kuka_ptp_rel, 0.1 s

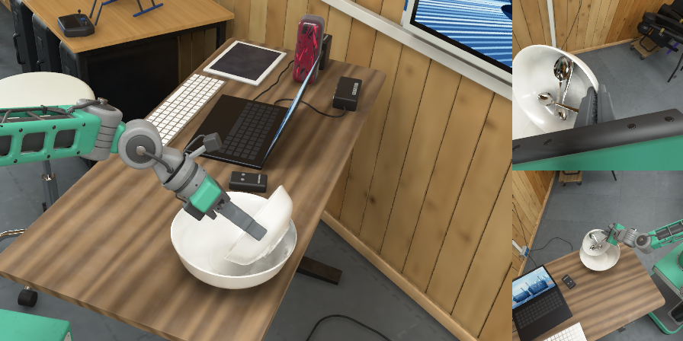R joints -63 -12 36 96 46 20 -4, 487 331 170, 78 5 -62, 37 -84 40, 4. Torso joints 497. Camera 565 -477 908, -9 80 -60, 98 16 7

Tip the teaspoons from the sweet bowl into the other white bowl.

PTP_REL {A1 -1.18, A2 0.17, A3 0.29, A4 0.48, A5 1.60, A6 -1.97, A7 -1.78}
GRIP(0.0)
